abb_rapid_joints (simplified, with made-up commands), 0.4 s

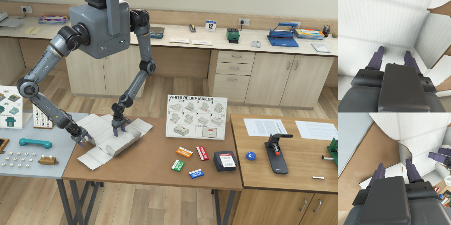R joints -13 56 -64 91 -16 -8 -102, 62 -260 61, -4 43 -90, -8 90 43, 60. L joints 7 11 -89 70 -14 -58 -74, 95 -8 15, 0 0 -100, -8 100 0, 60. Torso joints 731. Base. Camera 1461 -1018 1442, -54 60 -59, 72 69 4
T_ROB_R: MoveAbsJ [-13.3,56.1,-64.2,90.5,-15.9,-8.2,-101.8], v10, fine, tool0;
T_ROB_R: g_MoveTo 59.6;
T_ROB_L: MoveAbsJ [7.3,11.3,-89.3,69.7,-14.1,-57.7,-74.1], v10, fine, tool0;
T_ROB_L: g_MoveTo 60.2;
Set_torso [731.3];
Set_base [0.0,0.0,0.0];

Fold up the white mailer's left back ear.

T_ROB_R: MoveAbsJ [-13.4,46.8,-67.5,95.1,-8.2,-37.3,-104.7], v150, fine, tool0;
T_ROB_R: g_MoveTo 59.7;
T_ROB_L: MoveAbsJ [7.3,10.9,-89.6,68.4,-13.6,-56.5,-74.2], v20, fine, tool0;
T_ROB_L: g_MoveTo 60.1;
Set_base [0.1,-0.1,0.0];
